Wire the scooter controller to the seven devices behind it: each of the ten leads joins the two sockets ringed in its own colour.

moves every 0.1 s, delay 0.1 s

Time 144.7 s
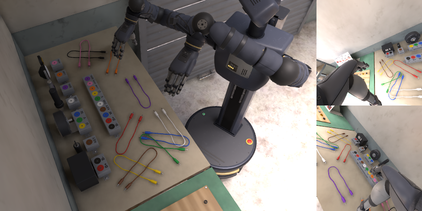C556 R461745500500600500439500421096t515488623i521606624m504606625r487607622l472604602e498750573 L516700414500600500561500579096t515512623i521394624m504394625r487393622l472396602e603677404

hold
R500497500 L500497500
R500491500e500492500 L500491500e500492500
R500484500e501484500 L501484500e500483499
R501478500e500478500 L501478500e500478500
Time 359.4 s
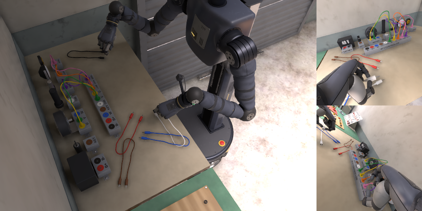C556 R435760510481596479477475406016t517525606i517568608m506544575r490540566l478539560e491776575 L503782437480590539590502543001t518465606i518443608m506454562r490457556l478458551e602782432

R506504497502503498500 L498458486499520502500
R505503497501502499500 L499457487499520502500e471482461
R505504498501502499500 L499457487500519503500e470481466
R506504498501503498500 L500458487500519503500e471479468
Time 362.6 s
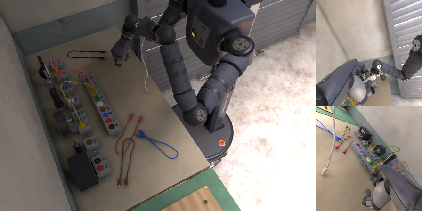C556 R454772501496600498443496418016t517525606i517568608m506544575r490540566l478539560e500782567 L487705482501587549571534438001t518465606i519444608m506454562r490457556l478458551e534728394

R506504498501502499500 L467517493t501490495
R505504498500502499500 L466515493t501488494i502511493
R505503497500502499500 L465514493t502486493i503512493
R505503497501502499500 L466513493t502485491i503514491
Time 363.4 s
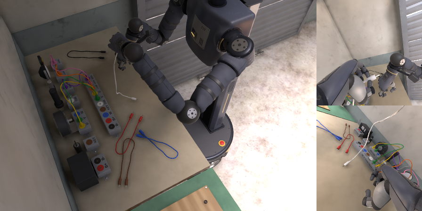C556 R458775499500600500439500421016t517525606i517568608m506544575r490540566l478539560e503783565 L459718476501587549571534438001t518465606i519444608m506454562r490457556l478458551e527732401

R501500500500501500500 Lt501488494i502512493
L499500500t500493497i501507496
hold
R500500500
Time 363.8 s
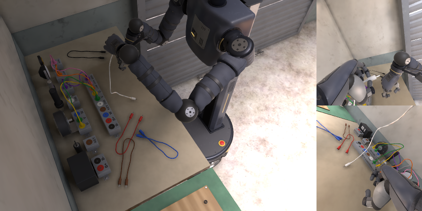C556 R458775499500600500438500421016t517525606i517568608m506544575r490540566l478539560e503783565 L457719475500587549571535438001t518465606i520444608m506454562r490457556l478458551e527732402

hold
hold
R501500499501499500500
R504501491502494501500
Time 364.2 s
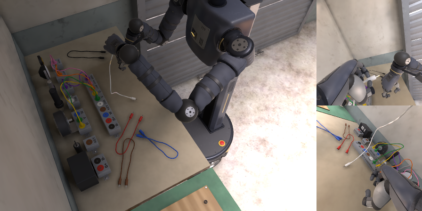C556 R458775499500600500438500421016t517525606i517568608m506544575r490540566l478539560e503783565 L457719475500587549571535438001t518465606i518444608m506454562r490457556l478458551e527732402

R508501483502489504500
R511501476503482507500
R514501472504477508500e490496491
R514501472504475509500e490496491
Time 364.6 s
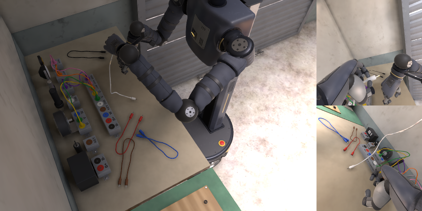C556 R462776491492600504457500410016t517525606i517568608m506544575r490540566l478539560e499782562 L457719475500587549571535438001t518465606i518444608m506454562r490457556l478458551e527732402

R513502473503475510500
R512502475502475510500
R512503476500474510500
R511507475499474510500
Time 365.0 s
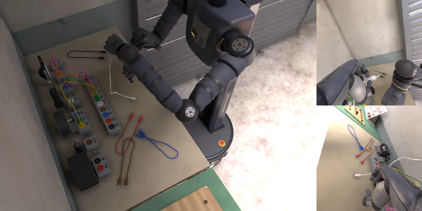C556 R467776480478597503489501401016t517525606i517568608m506544575r490540566l478539560e495780560 L457719475500587549571535438001t518465606i518444608m506454562r490457556l478458551e527732402

R509512475499476509500
R502523480498479508500
R495532485497482507500e504502512
R492534491498489504500
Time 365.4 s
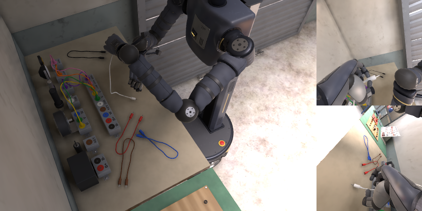C556 R469782469465593491526501403016t517525606i517568608m506544575r490540566l478539560e492779561 L457719475500587549571535438001t518465606i518444608m506454562r490457556l478458551e527732402

R491532496
R491528498
R492523498
R494517498
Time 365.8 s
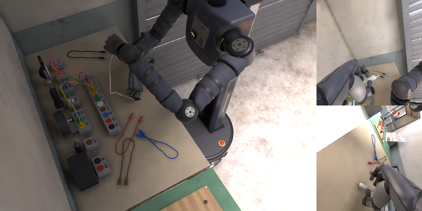C556 R465798466462592486535500406016t517525606i517568608m506544575r490540566l478539560e495780565 L457719475500587549571535438001t518465606i518444608m506454562r490457556l478458551e527732402

R497511499
R499505499
hold
hold
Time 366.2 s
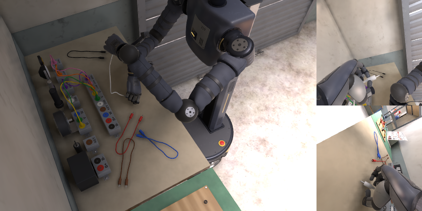C556 R464802466463592486535500406016t517525606i517568608m506544575r490540566l478539560e495780565 L457719475500587549571535438001t518465606i518444608m506454562r490457556l478458551e527732402

hold
hold
Rt501504500i501496500
Ri501495500
Rt501504500i501495500
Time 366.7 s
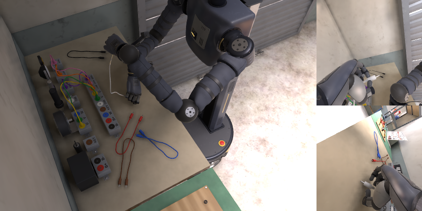C556 R464802466462592486535500406012t517528606i518565608m506544575r490540566l478539560e495780565 L457719475500587549571535438001t518465606i518444608m506454562r490457556l478458551e527732402

Rt500503500i500495500
Ri500495500
Rt500502500i500495500
Rt500503500i500495500
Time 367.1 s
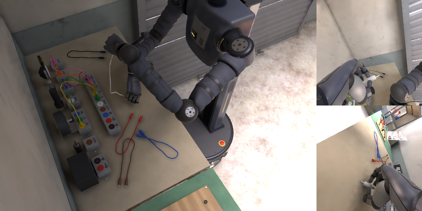C556 R464802466462592486535500406006t517531606i518560608m507544575r490540566l478539560e495780565 L457719475500587549571535438001t518465606i518444608m506454562r490457556l478458551e527732402

Rt500503500i501495500
Rt500504500i501495500
Rt500501499i500498498m500500499
Rt501504497i501496496m500500497r500501498l501501498
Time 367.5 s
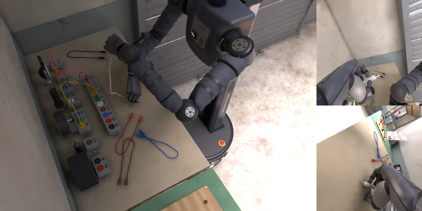C556 R464802466462592486535500406002t517533607i519556609m507544574r490540566l478539560e495780565 L457719475500587549571535438001t518465606i518444608m506454562r490457556l478458551e527732402

Rt501507496i501493495r500500497
Rt501507496m500500497r500500497l501501497
Rt501508497i502491496m500500497r500500497
Rm500500497r500500497l500500498
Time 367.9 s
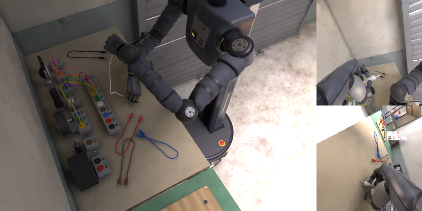C556 R464802466462592486535500406001t518534606i519556608m507544570r490540563l479540556e495780565 L457719475500587549571535438001t518465606i518444608m506454562r490457556l478458551e527732402

Rm500500497r500500497l500500498
Rt500508496m500500497r500500497l500500498
hold
Rm500500497r500501497l500501498
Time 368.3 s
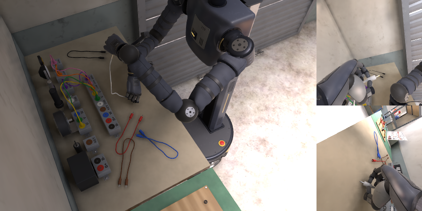C556 R464802466462592486535500406001t518534606i520556608m507544567r490540559l479540554e495780565 L457719475500587549571535438001t518465606i518444608m506454562r490457556l478458551e527732402

hold
R499498501t501508496m500500497r500501498l500501498 L499501499
R498494502 L496507497
R497487503 L492514495498500501500
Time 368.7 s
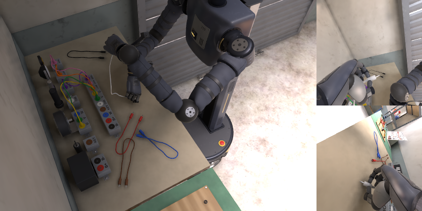C556 R463801466462592486535500406001t518534606i520556608m507544563r490541557l478541552e495780565 L456720475500587549571535438001t518465606i518444608m506454562r490457556l478458551e527733402

R495478505500501501500m500501499r500501499l500501499 L487523492491500505500
R492470507499503504500 L483530490484501509500
R489462509497505507500e494496501 L483530490480502513500
R487457512497506510500e494496501 L484527492479503515500
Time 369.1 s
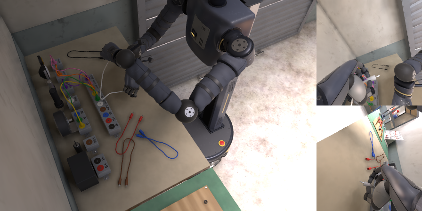C556 R460790468458590486532500405001t518534606i520556608m507545563r490542556l478542551e492778565 L450731470492594534567530432001t518465606i518444608m506454562r490457556l478458551e527733402

R484458515497507511500 L486525492479504517500t501492496i502508496
R480462518497508512500 L487524492479504518500t500493496i501507496
R474469522497509514500 L488524493480504518500
R470477527498509514500 L488523493481505519500i501507496
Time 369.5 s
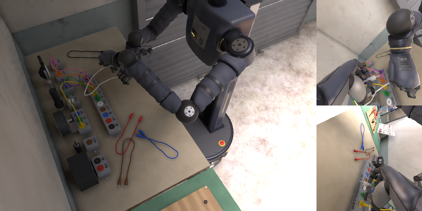C556 R450770477439578488519500402001t518534606i520556608m507545562r490542556l478542551e488775569 L441743465465594501554521418001t518466606i518444608m506454562r490457556l478458551e528734402

R467486530498509514500 L488523493482506520500
R466494530498509515500 L489523493483506520500
R465500531499509515500e513500527 L489523494484507521500
R465504531500509515500e516500524 L488524493485508522500
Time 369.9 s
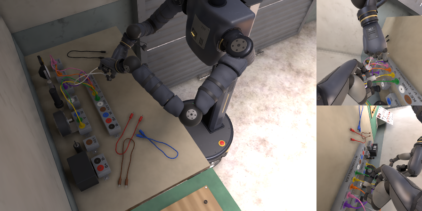C556 R436766489424565494507500400001t518534606i520556608m507545562r490542556l478542551e489773579 L436752462441579484542513410001t517466606i518444608m506454562r490457556l478458551e531738401

R465507531500509515500 L488526492486508522500
R465509530500509514500 L487529490487508522500
R468513528501508512500 L485533490489508522500t501492496
R473517524501506510500 L484534490491507519500
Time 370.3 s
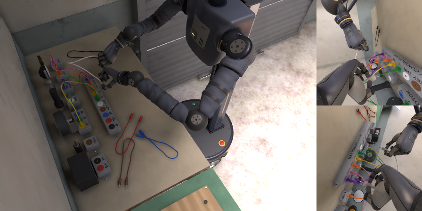C556 R419769503412547505494500400001t518534606i520556608m507545562r490542556l478542551e495773589 L429763458416550479527505404001t517466606i518444608m506454562r490457556l478458551e538746400

R481522516501505508500 L486532490495504511500i501508496
R490522509501504506500 L489526492i501507496
R497518503 L492517495
R500511500500501502500 L496510497
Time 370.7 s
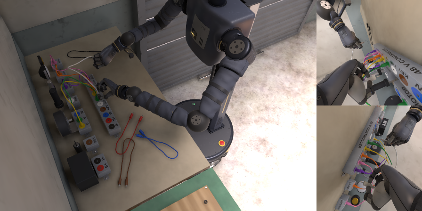C556 R412778510408537512487500401001t518534606i520556608m507545562r490542556l478542551e503776591 L422776454409536480522502402001t517466606i518444608m506454562r490457556l478458551e540750401

R501505500
R501501500 L500501500
hold
hold
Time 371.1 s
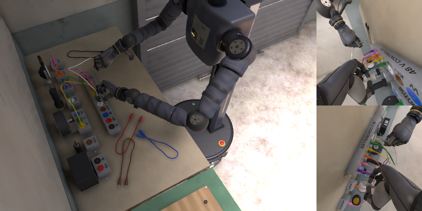C556 R412780510408536513487500401001t518534606i520556608m507545562r490542556l478542551e505777590 L422777453409537480522502402001t517466606i518444608m506454562r490457556l478458551e539750401

hold
hold
hold
hold
Rt502508496r499501500 L500505501
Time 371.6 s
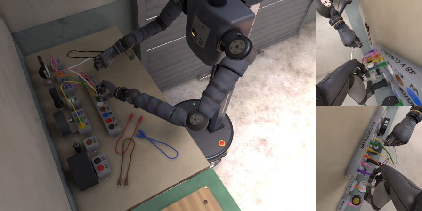C556 R412780510408536512487500401001t518534606i520556608m507545562r490542556l478542551e505777590 L422777453409537480522502402001t517466606i518444608m506454562r490457556l478458551e539750401

L500511501501500499500
L501514500502500498500
L500513500502500499500
L500513500502501499500
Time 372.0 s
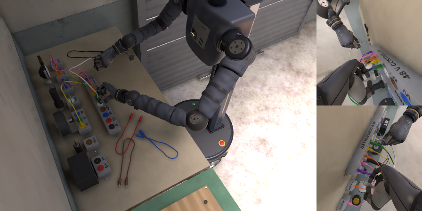C556 R412780510408536512487500401001t518534606i520556608m507545562r489543556l478542551e505777590 L422783454410539481522504403001t517466606i518444608m506454562r490457556l478458551e539750402

L501513500502501499500
L500509499
L500506500
L500503500
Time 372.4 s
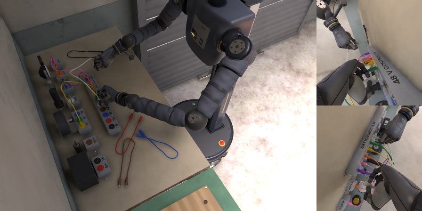C556 R412780510408536513487500401001t518534606i520556608m507545562r489543556l478542551e505777590 L422787454410540483521505402001t517466606i518444608m506454562r490457556l478458551e538750402

L501503501
L500504501
L500504500
L501504499
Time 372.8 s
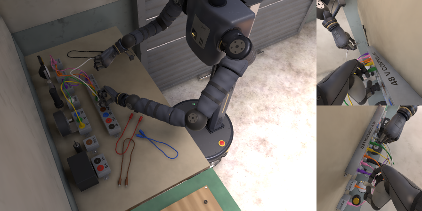C556 R412780510408536513487500401001t518534606i520556608m507545562r489543556l478542551e505777590 L422788454410540483521505402001t517466606i518444608m506454562r490457556l478458551e538750403

L501504499t502492496
Lt502490496i502509495
L500503499t502489495i502511494
Lt502487494i502512493
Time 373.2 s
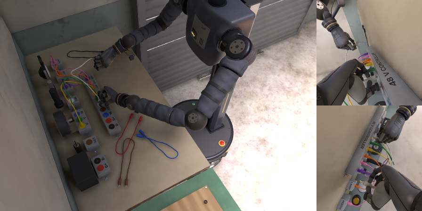C556 R412780510408536513487500401001t518534606i520556608m507545562r489543556l478542551e505777590 L422789454410540483521505402001t517465606i518443608m506454562r490457556l478458551e538750403

Lt502486492i503514491
Lt502485491i502516490
Li499516488
Lt503488494i501513492
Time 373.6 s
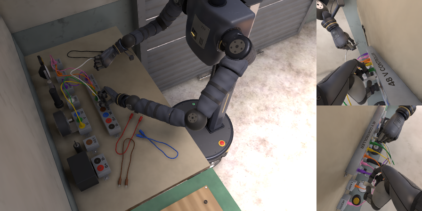C556 R412780510408536513487500401001t518534606i520556608m507545562r489543556l478542551e505777590 L422789454410540483521505402001t517465606i519443608m506454562r490457556l478458551e538750403

Lt503493496i501508495
Lt503493497
hold
Lt502493497i501507496
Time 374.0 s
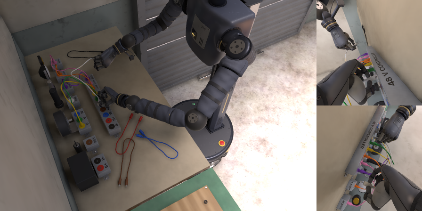C556 R412780510408536512487500401001t518534606i520556608m507545562r489543556l478542551e505777590 L422789454410540483521505402001t517465606i518444608m506454562r490457556l478458551e538750403

hold
hold
L500501500t503488494i503511493m500501501
L500502500t503485492i503514491
L499505499i501516490
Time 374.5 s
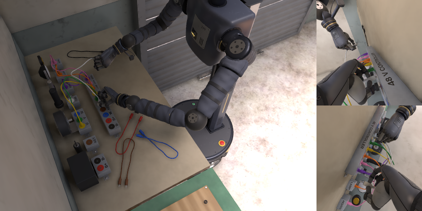C556 R412779510408536512487500401001t518534606i520556608m507545562r489543556l478542551e505777590 L422789454410539483521506402001t518465606i524443609m506455563r490457556l478458551e538750403

L500509496t503482489i498519485
L501509497t505479488i503521484
L501510497t506476485i505523482
L501512497t507474482i506525479
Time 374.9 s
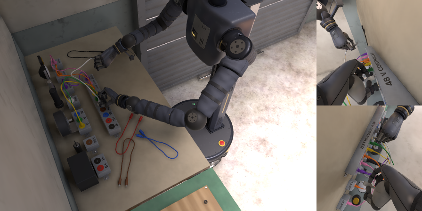C556 R412779510408536512487500401001t518534606i520556608m507545562r489543556l478542551e505777590 L422791453410539483521506402000t516464605i519443608m506455563r490457556l478458551e538750403

L500513497t507472479i507527476
L500514496m500499499
L500516495t508472480
L500516495t507473480
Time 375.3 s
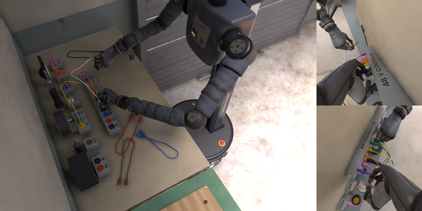C556 R413779510408536512487500401001t518534606i520556608m507545562r489543556l478542551e505777590 L422792453409538483521506402000t515463604i518442608m506455563r490457556l478458551e537750403

L500516496
hold
L500516496
hold
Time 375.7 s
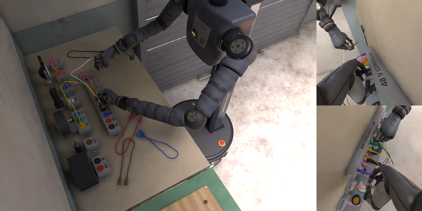C556 R413779510408536512487500401001t518534606i520556608m507545562r489543556l478542551e505777590 L422792453409538483521507402000t513462604i518441608m506454562r490457556l478458551e537750403

hold
L500506500t506482489i505522486
L500498502t501495498i501506498
L500497503t500501500i500499500
R500499500 L500497502t499502499i499497500
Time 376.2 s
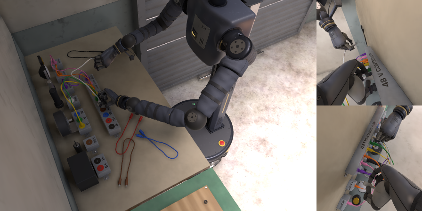C556 R412780510408536512487500401001t518534606i520556608m507545562r489543556l478542551e505777590 L422792453410540483521506402000t514463605i518442608m506454562r490457556l478458551e538751403

R500495500 L502495502t500502500i500497500
R499490499 L506493503t500502499
R499483497 L512490503
R498474496 L517485503
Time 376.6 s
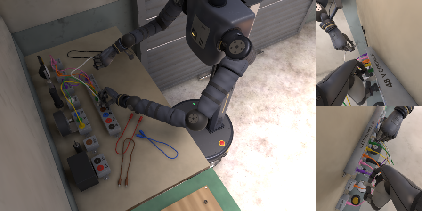C556 R412777509408536513487500401001t518534606i520556608m507545562r489543556l478542551e503776590 L424790454410540483521505402004t513466605i518438608m506454562r490457556l478458551e540752403

R496464493 L523478504t502501501m500501505r500502504l501501504
R494457488 L528470504t503501502m500501506r500501504l500501503
R490457482 L532462499500498500500t503502502m500500506r500502507l501502506
R486460475499500500500e468494467 L534457492500496500500m500500506l500501503
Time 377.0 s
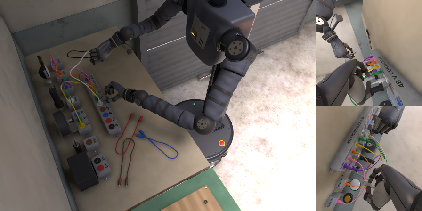C556 R409760505408536513487500401001t518534606i520556608m507545562r489543556l478542551e490772584 L435778456410540482521505402005t516467605i518438608m506456567r490459560l478460554e552757399

R482469468 L532457479500496500500t501501501m500501505r500500503l500500503
R479479462499500500500 L528460466499495499500m500501504r500500502l500500502
R477488458 L524463459499494499500i500500499m500500502r500500502l501501502
R476495457 L518465456499494500500l501500501e525474476
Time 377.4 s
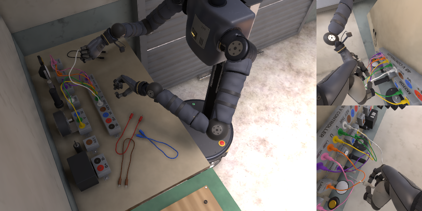C556 R401748490408537512486499401001t518534606i520556608m507545562r489543556l478542551e478769565 L449760445412540475529504404006t517468606i518438608m506456573r490459564l478461558e564749389

R476501458499500501500 L502472454499494499500m500500501r500500501l501500501e514474481
R476507459 L483479453499494499500r500500501e499475487
R477517461499499500500t503508496 L466489456499494500500l500500501e484482496
R479526464498499500500 L455497461499494500500e473489503
